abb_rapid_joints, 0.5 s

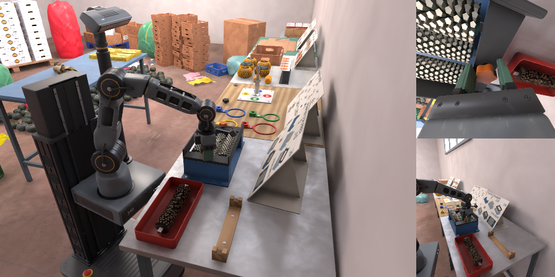R joints -28 7 107 0 66 167, 408 187 113, 0 0 -100, 66 -75 0, 43. Torso joints 335. Base. Camera 906 -654 757, -44 74 -51, 87 50 -1
MoveAbsJ [-28.4,6.9,107.4,-0.2,65.9,167.2], vmax, fine, tool0;
g_MoveTo 43.2;
Set_torso [335.5];
Set_base [0.0,0.0,0.0];

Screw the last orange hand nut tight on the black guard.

MoveAbsJ [-28.3,6.9,107.3,0.1,66.0,122.1], vmax, fine, tool0;
